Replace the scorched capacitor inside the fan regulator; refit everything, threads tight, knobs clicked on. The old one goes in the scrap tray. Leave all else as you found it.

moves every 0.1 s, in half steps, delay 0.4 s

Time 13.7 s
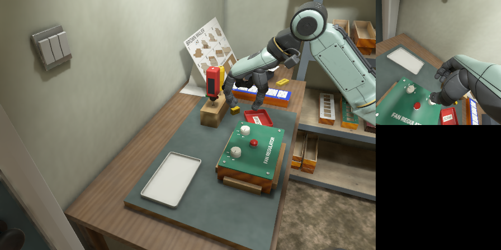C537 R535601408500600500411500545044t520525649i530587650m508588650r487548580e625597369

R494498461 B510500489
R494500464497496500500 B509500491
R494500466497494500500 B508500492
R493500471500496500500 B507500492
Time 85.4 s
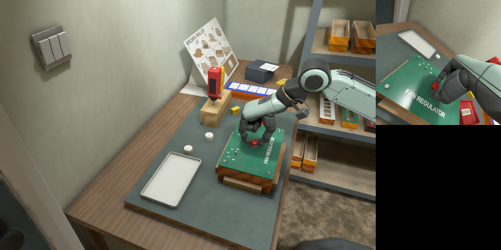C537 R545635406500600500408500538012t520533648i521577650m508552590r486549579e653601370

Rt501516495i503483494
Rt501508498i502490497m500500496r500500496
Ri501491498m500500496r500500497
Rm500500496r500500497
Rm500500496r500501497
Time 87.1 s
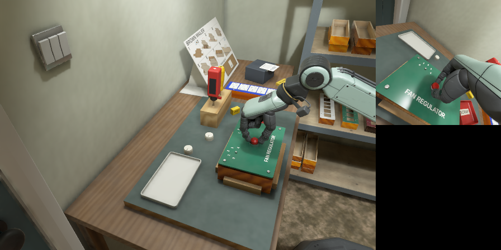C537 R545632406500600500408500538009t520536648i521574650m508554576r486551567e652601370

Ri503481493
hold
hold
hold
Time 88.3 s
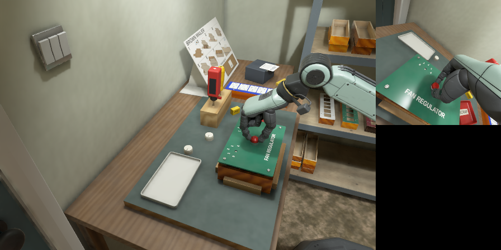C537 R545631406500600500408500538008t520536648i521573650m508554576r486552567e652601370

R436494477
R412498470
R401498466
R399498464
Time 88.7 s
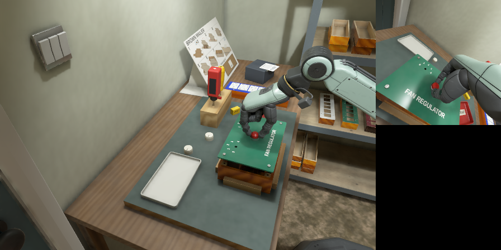C537 R544626406500600500408499538008t520536648i521573650m508554576r486552567e650601371

R399496464
R401496466
R399498464
R399498464
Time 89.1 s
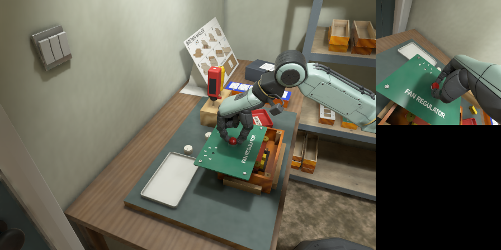C537 R524626399500600500408500538008t520536648i521573650m508554576r486552567e635600374

R401500466502498501500
R405510467
R418524470
R451552477
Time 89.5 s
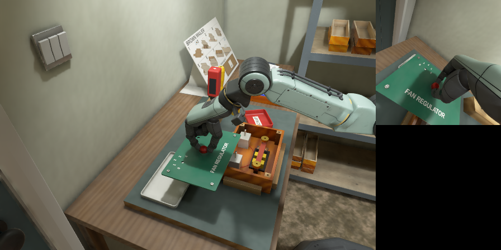C537 R501626391501600500408501538008t520536648i521573650m508554576r486552567e615595375

R483576486
R499568492
R503548497
R503532500
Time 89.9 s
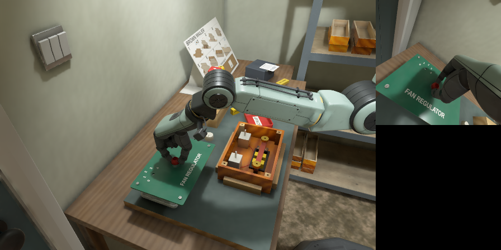C537 R482630384501600501407501537008t520536648i521573650m508554576r486552567e597586373

R503522500
R500510500
R502502501
hold
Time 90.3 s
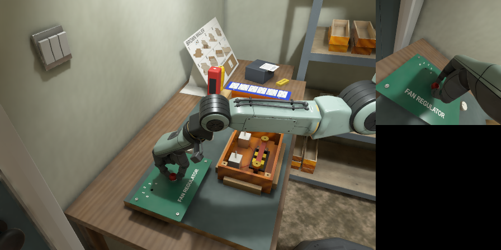C537 R481644382501600501407500537008t520536648i521573650m508554576r486552567e596585372

hold
hold
R500502500t501515495i502486495
Rt501505499i501495499
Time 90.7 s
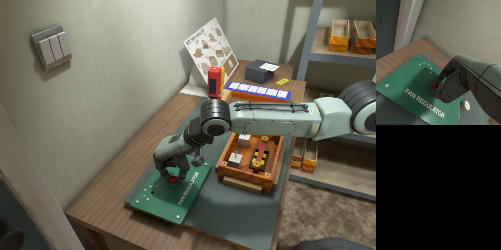C537 R481646382500600501407500538008t520536648i521573650m508554576r486552567e597586372

Rt500499500i500501500
R500500500
Ri500501500
Rt500499500
Rt500497500i499503500
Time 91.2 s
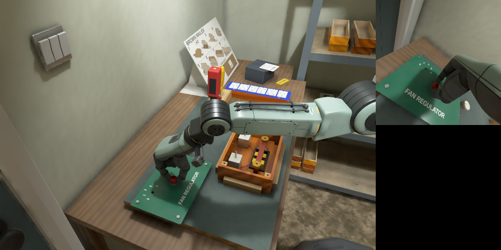C537 R481646382500600501407500538009t520536648i521573650m508554576r486552567e597586372

Rt500496500i499504500
Rm500500501r500500501
Rt500499500i500503500m500500502r500498506
Ri500502500m500499508
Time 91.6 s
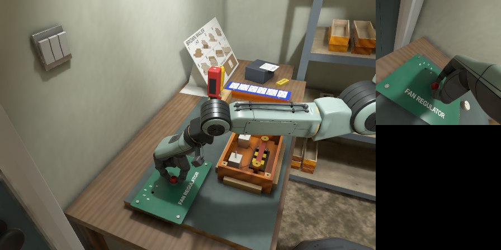C537 R481646382500600501407500538012t520534648i521575650m508554576r486552567e597586372

Rm500499506r500499506
R500494500m500497506r500499506
R500468500m500498505r500499506
R504438501
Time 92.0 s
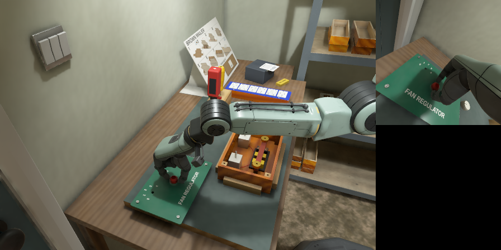C537 R481646382500600501407500538017t519530648i520580650m508553577r486550570e597586372

R520422507
R541422517m499501502r500500501
R566446530500502500500
R585474538498502499500
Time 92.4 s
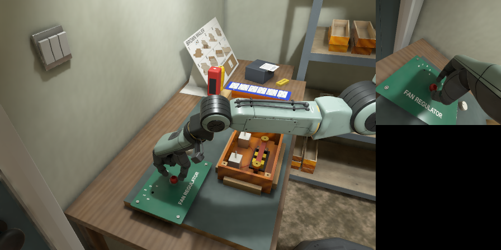C537 R481643382500600501407500538016t519531648i520581650m509550585r486549577e597586372

R596490542m500501502
R597494543500502497500
R597496543500504497500m500501501
R596494542
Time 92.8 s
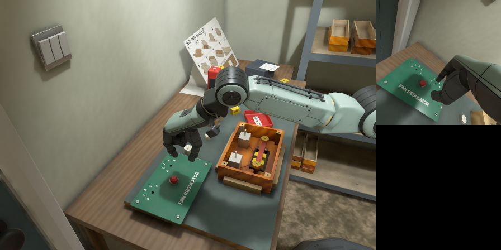C537 R489628385499600501408499538016t519531648i520581650m508551588r486549579e604590373

R596494542
R596496542500502497500
R594496541
R590494539500502497500
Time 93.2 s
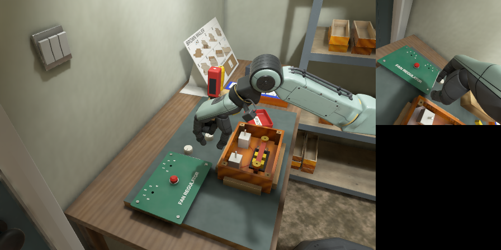C537 R513625396499600500408499540017t519531648i520581650m508552589r486549579e621596375

R575496532
R553498524
R530500515
hold
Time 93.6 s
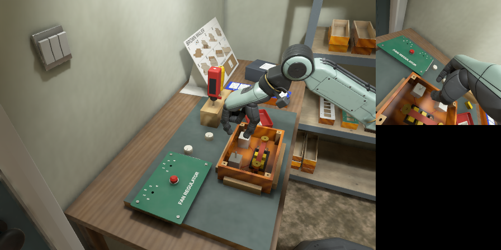C537 R534624405500600500409499541017t519531648i520581650m508552589r486549579e638600374

hold
R498500499500502500500
hold
R500500500500500500500
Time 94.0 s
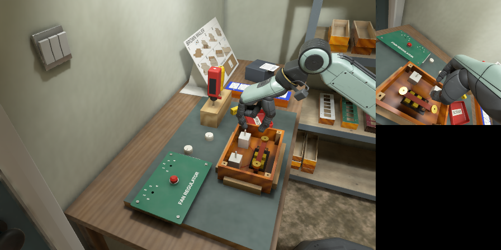C537 R544623409500600500409500541017t519531648i520581650m508552589r486549579e646601372

hold
hold
R502512470500510500500
R503522437500522500500
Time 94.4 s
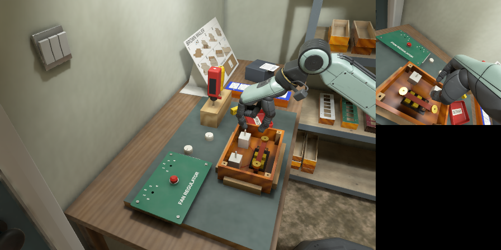C537 R544623409500600500409500542017t519531648i520581650m508552589r486549579e646601372

R504528422500526500500
R502528420500528500500
R502544439500522500500
R499562467500510500500
R500564487
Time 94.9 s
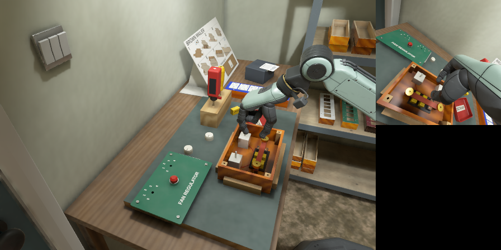C537 R544626402500600500413500549017t519531648i520581650m508552589r486549579e649601371

R503550497
R501528498
R500510500
hold
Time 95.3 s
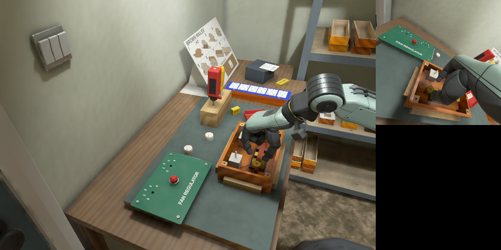C537 R544635389500600501422500562017t519531648i520581650m508552589r486549579e653601370

hold
hold
Rt500504500i500496500
Ri500495500
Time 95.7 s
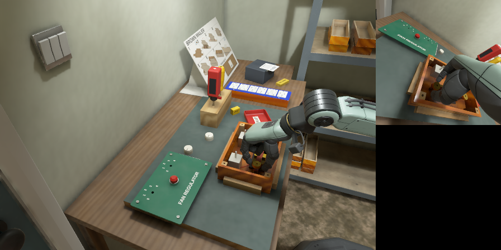C537 R544643389500600500422500562017t519531648i520581650m508552589r486549579e655601370

Rt500504500
Rt500504500i500495500
Ri501495500
Rt500499500i500498500
Rt500505499i501495498
